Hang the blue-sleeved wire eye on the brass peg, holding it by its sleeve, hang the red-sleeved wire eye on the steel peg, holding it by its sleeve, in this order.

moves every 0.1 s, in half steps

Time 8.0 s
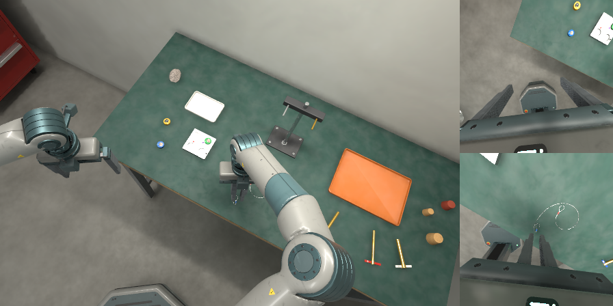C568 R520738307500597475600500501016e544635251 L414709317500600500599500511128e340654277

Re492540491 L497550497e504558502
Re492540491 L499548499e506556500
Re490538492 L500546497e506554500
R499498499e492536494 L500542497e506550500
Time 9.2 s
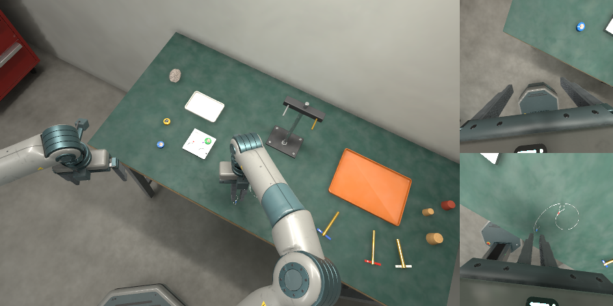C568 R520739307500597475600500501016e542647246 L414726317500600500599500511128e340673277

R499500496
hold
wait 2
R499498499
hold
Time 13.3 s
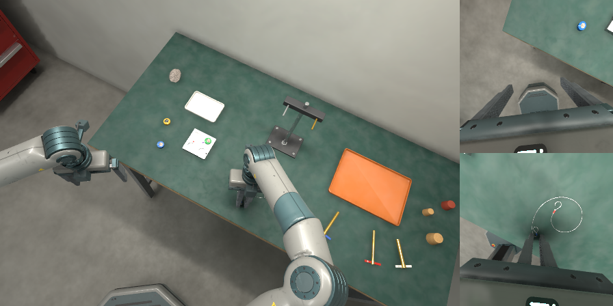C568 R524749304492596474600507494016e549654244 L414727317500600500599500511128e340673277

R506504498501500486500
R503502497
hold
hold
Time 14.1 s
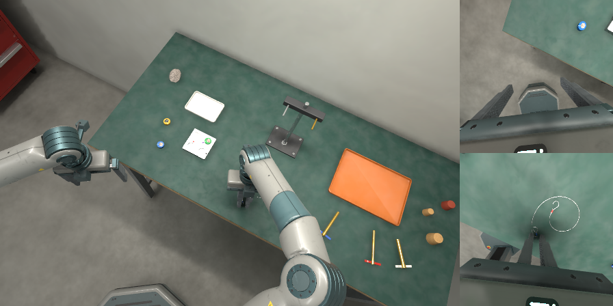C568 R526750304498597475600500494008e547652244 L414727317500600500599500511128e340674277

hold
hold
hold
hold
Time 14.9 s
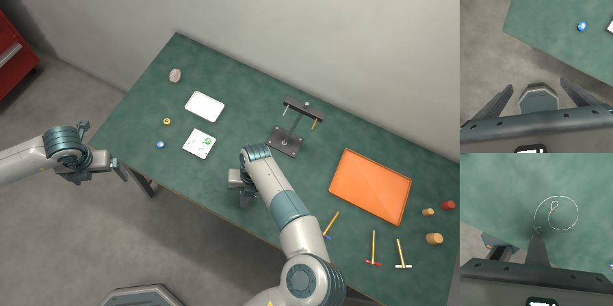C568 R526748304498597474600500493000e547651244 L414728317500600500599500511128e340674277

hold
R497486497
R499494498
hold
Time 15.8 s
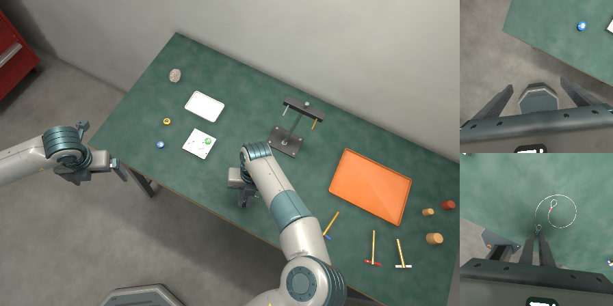C568 R526745304498597474600500494022e546650243 L414727317500600500599500511128e340673277

hold
R500504497
R502516496500502500500
R502526496500504500500
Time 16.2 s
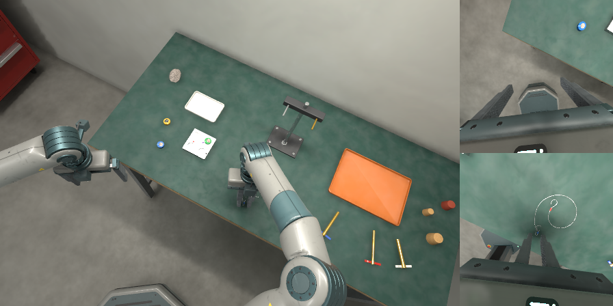C568 R526746304498597474600500493022e547651243 L414727317500600500599500511128e340673277

R500528497
R500522497
hold
hold
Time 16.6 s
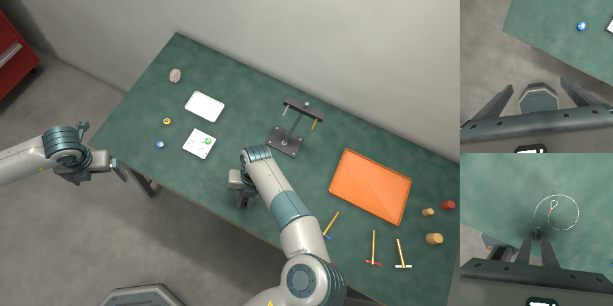C568 R526750304498597474600500492022e547652244 L414727317500600500599500511128e340673277

hold
hold
R499504498500500500478
hold
hold
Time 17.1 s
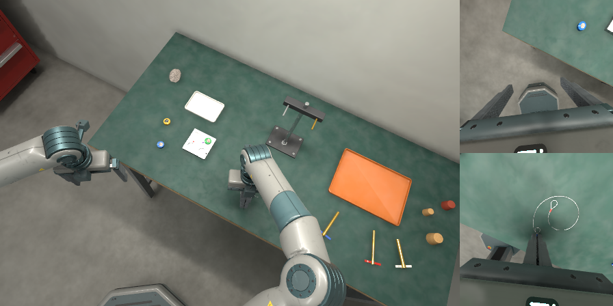C568 R526750304498597474600500492002e547652244 L414727317500600500599500511128e340674277

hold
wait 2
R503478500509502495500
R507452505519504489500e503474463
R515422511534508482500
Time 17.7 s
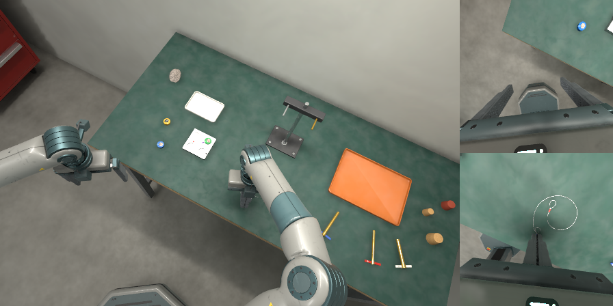C568 R526749304499597476600499492002e547651242 L414728317500600500599500511128e340674277

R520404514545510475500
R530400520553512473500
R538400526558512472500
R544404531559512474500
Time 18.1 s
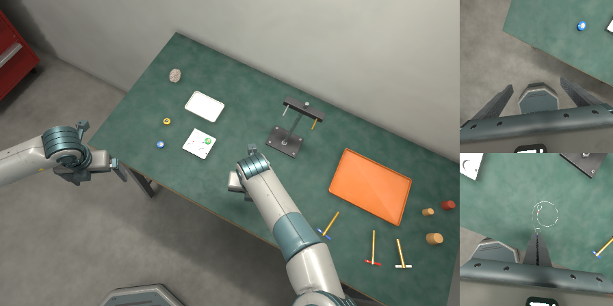C568 R531734307512599503598489484002e548641228 L414727317500600500599500511128e340674277

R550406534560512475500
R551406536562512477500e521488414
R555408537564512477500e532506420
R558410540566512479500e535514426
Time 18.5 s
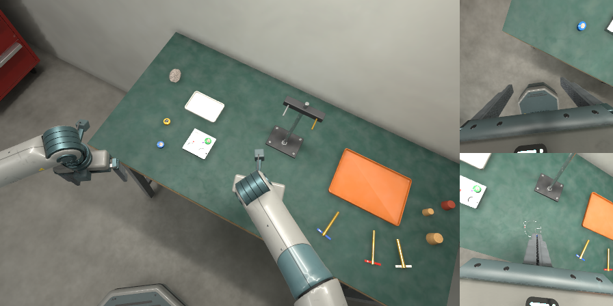C568 R539720313525591533595484473002e551638213 L414727317500600500599500511128e341674277

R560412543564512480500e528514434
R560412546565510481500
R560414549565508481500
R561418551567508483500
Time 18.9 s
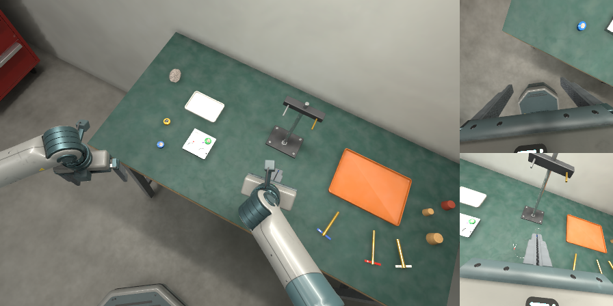C568 R549707321536572560591486462002e556640203 L414727317500600500599500511128e341674277

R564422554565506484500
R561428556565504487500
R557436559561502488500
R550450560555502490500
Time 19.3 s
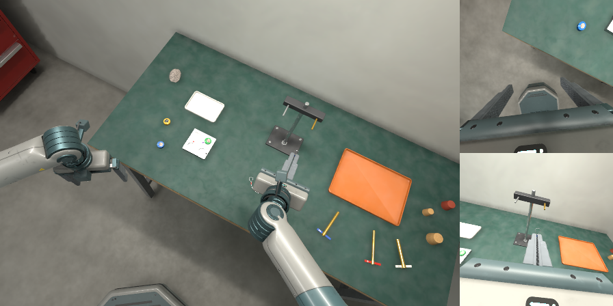C568 R557697328542549577590493456002e564651199 L414727317500600500599500511128e340674277

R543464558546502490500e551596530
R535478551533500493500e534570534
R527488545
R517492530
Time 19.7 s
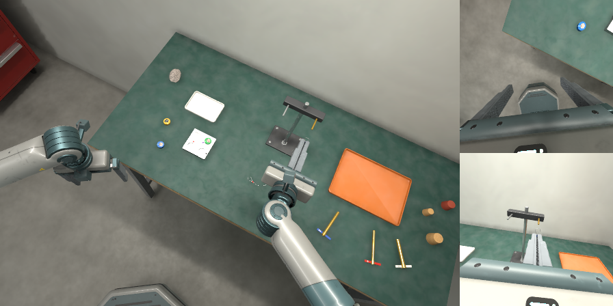C568 R565692338544527586589500455002e570663203 L414727317500600500599500511128e340674277

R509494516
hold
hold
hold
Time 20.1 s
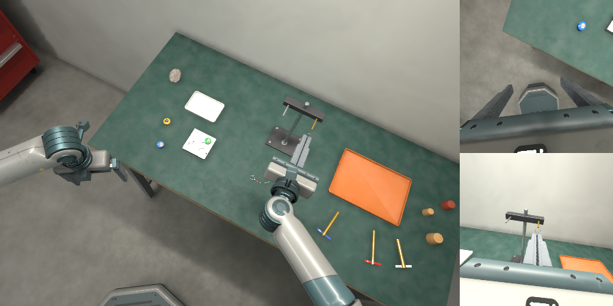C568 R566691341543526586589500455002e571663205 L414727317500600500599500511128e340674277

hold
hold
hold
hold
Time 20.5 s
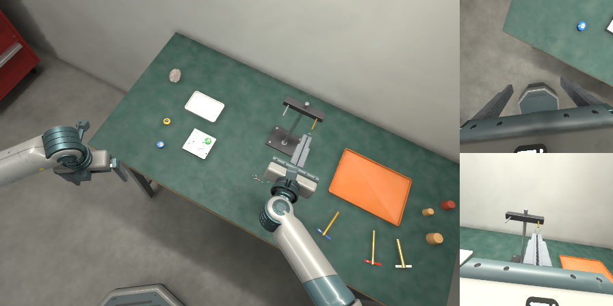C568 R566691341543526586589500455002e571663205 L414727317500600500599500511128e340674277

hold
hold
hold
hold
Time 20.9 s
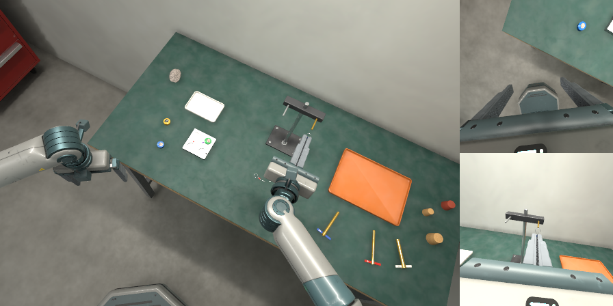C568 R566691341543526586589500455002e571663205 L414727317500600500599500511128e340674277

hold
hold
hold
hold
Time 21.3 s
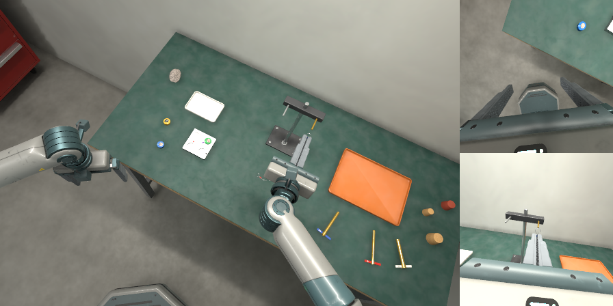C568 R566691341543526586589500455002e571663205 L414727317500600500599500511128e340674277

hold
hold
hold
hold
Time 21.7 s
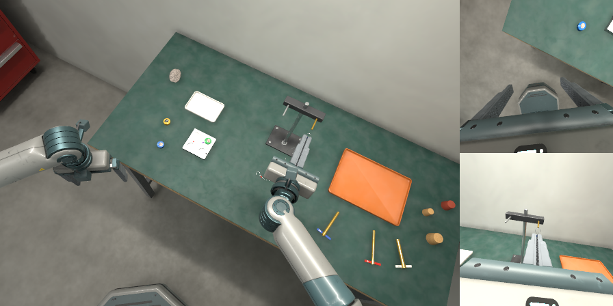C568 R566691341543526586589500455002e571663205 L414727317500600500599500511128e340674277

hold
hold
hold
hold
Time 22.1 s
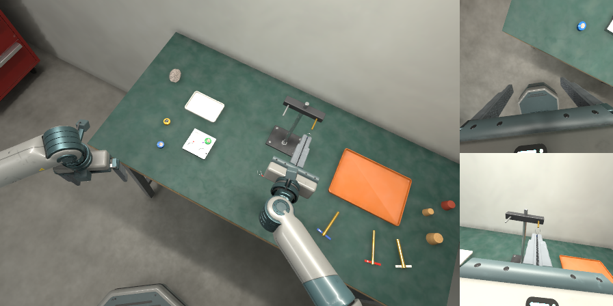C568 R566691341543526586589500455002e571663205 L414727317500600500599500511128e340674277

hold
hold
hold
hold
R503498503
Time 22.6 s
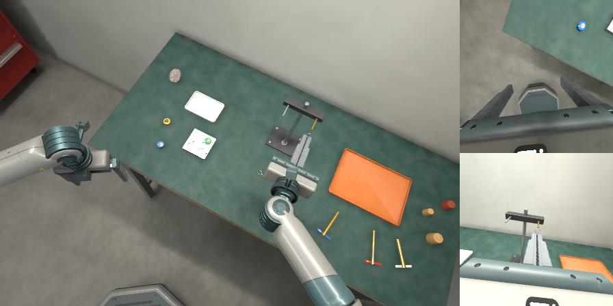C568 R566691341543526586589500455002e571663205 L414727317500600500599500511128e340674277

R506498510
R509498516
R509498516
R509496516
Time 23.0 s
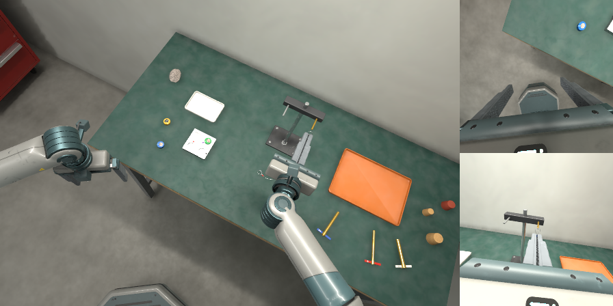C568 R567692343543526586589500455002e570663207 L414727317500600500599500511128e340674277

R510498518
R512496524
R513496528
R517498533
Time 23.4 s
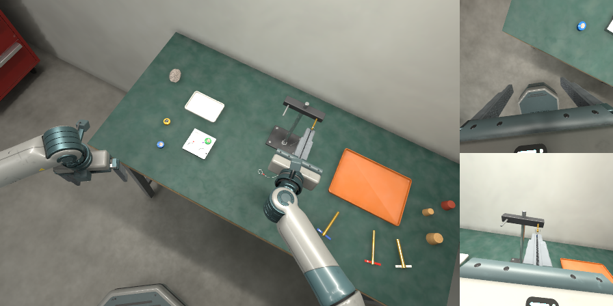C568 R569692347544526586589500455002e570663209 L414727317500600500599500511128e340674277

R518500534
R513498525
R507498515
hold
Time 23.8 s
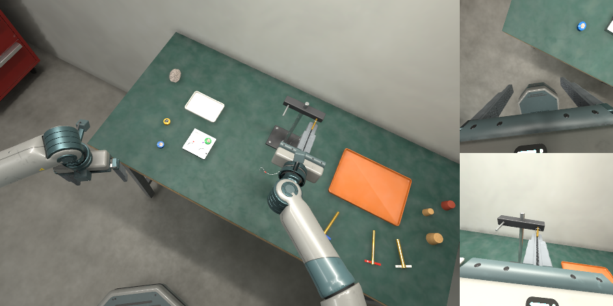C568 R572692352544526586589500455002e569663213 L414728317500600500599500511128e340674277

hold
hold
hold
hold
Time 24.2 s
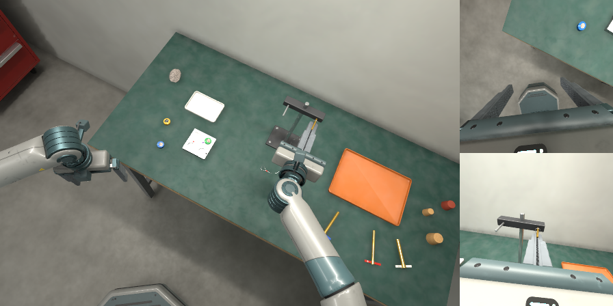C568 R572692352543526586589500455002e569663213 L414727317500600500599500511128e340674277

hold
hold
hold
hold
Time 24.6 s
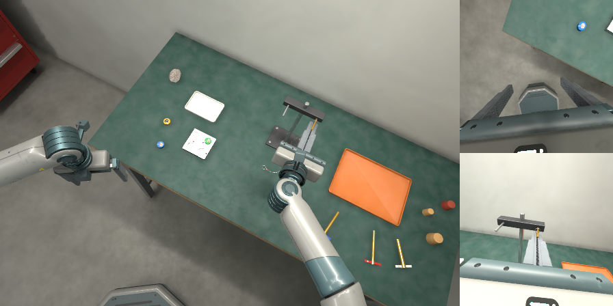C568 R572692352543526586589500455002e569663213 L414727317500600500599500511128e340674277

hold
hold
hold
hold
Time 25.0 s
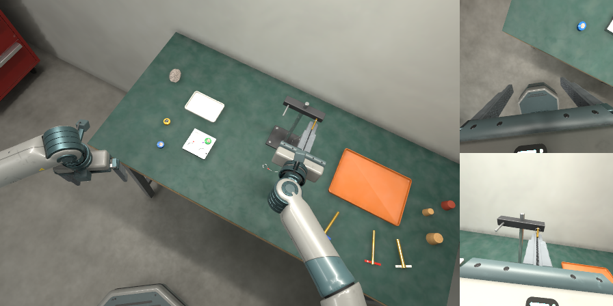C568 R572692352543526586589500455002e569663213 L414727317500600500599500511128e340674277

hold
hold
hold
hold
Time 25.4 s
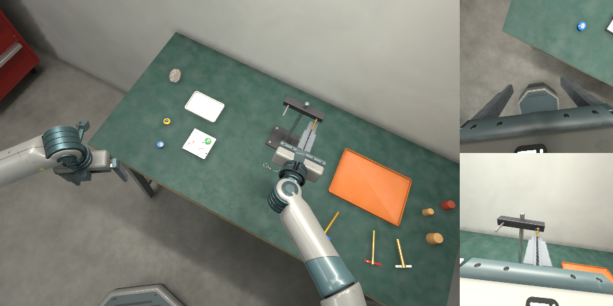C568 R572692352543526586589500455002e569663213 L414727317500600500599500511128e340674277

hold
R497496497500500500540
R497496497500500500540e494492505
R497496497500500500540
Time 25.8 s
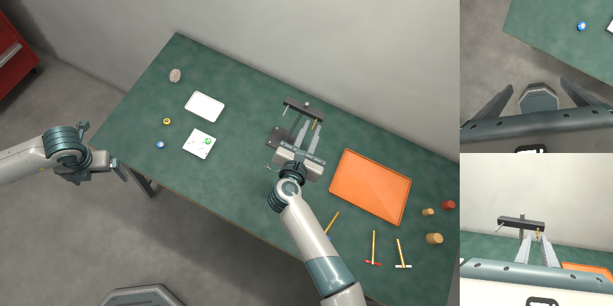C568 R572692352543526586589500455039e569663213 L414727317500600500599500511128e340674277

R497496497500500500536
hold
hold
R495496488
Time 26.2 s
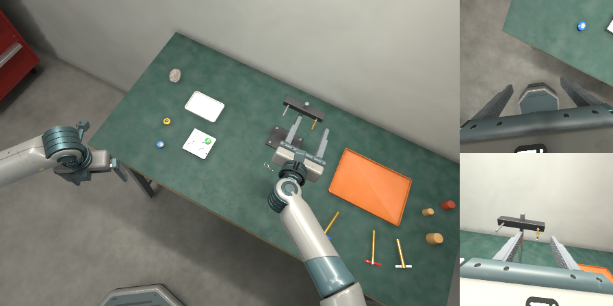C568 R572692352543526586589500455075e568662213 L414727317500600500599500511128e340674277

R487492472
R472492451494502502500
R453500429484502509500e488462461
R437514419473502515500e473438462
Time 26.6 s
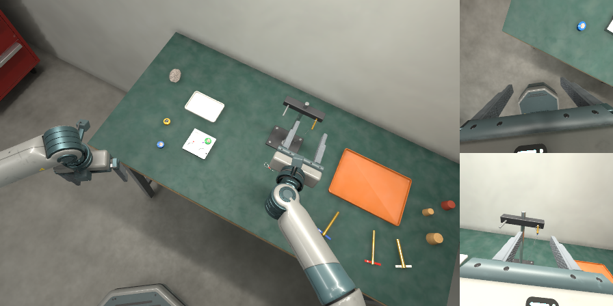C568 R570692348544527586589500455075e568661209 L414727317500600500599500511128e340674277

R427538420466500518500e466430472
R425560430461500519500
R427578444458500522500
R429588456457502520500
